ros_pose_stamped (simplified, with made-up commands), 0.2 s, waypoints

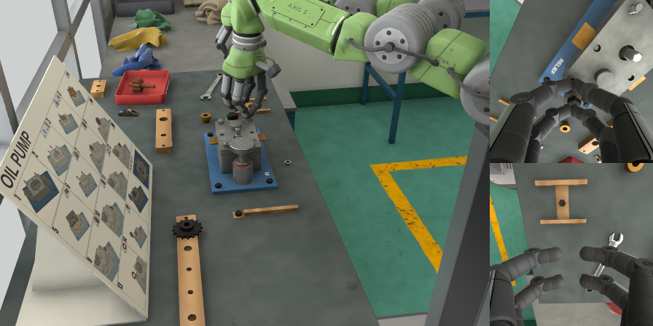R 445 -432 110, 0 0 -100, 100 1 0, 18, tips 18 -17 131, 18 17 130, -18 17 130, -18 -17 130. L 470 -177 95, 6 -8 -99, 80 60 0, 0, tips 19 6 146, 18 -7 146, -18 -5 146, -18 4 146. Base. Camera 584 834 606, -10 -84 -54, -99 12 -2
right_pose: {position: {x: 0.4445, y: -0.4324, z: 0.1100}, orientation: {x: -0.703, y: -0.711, z: 0.000, w: 0.000}}
right_gripper: {position: 0.0180}
right_thumb: {thumb_x: 0.0182, thumb_y: -0.0170, thumb_z: 0.1309}
right_index: {index_x: 0.0184, index_y: 0.0170, index_z: 0.1303}
right_middle: {middle_x: -0.0184, middle_y: 0.0171, middle_z: 0.1305}
right_ring: {ring_x: -0.0184, ring_y: -0.0170, ring_z: 0.1305}
left_pose: {position: {x: 0.4703, y: -0.1767, z: 0.0949}, orientation: {x: 0.449, y: 0.892, z: -0.024, w: 0.045}}
left_gripper: {position: 0.0000}
left_thumb: {thumb_x: 0.0185, thumb_y: 0.0065, thumb_z: 0.1460}
left_index: {index_x: 0.0184, index_y: -0.0069, index_z: 0.1462}
left_middle: {middle_x: -0.0184, middle_y: -0.0052, middle_z: 0.1460}
left_ring: {ring_x: -0.0184, ring_y: 0.0045, ring_z: 0.1460}
base: {forward: 0.0000, left: 0.0000, turn_left: 0.000}

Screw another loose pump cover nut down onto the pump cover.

right_pose: {position: {x: 0.4447, y: -0.4324, z: 0.1100}, orientation: {x: -0.703, y: -0.711, z: 0.000, w: 0.000}}
right_gripper: {position: 0.0181}
right_thumb: {thumb_x: 0.0182, thumb_y: -0.0173, thumb_z: 0.1308}
right_index: {index_x: 0.0184, index_y: 0.0165, index_z: 0.1304}
right_middle: {middle_x: -0.0184, middle_y: 0.0166, middle_z: 0.1307}
right_ring: {ring_x: -0.0184, ring_y: -0.0165, ring_z: 0.1305}
left_pose: {position: {x: 0.4628, y: -0.1799, z: 0.0931}, orientation: {x: 0.665, y: 0.745, z: -0.031, w: 0.039}}
left_thumb: {thumb_x: 0.0180, thumb_y: -0.0146, thumb_z: 0.1340}
left_index: {index_x: 0.0184, index_y: 0.0244, index_z: 0.1263}
left_middle: {middle_x: -0.0184, middle_y: 0.0250, middle_z: 0.1266}
left_ring: {ring_x: -0.0184, ring_y: -0.0257, ring_z: 0.1259}
base: {forward: 0.0001, left: 0.0001, turn_left: 0.000}
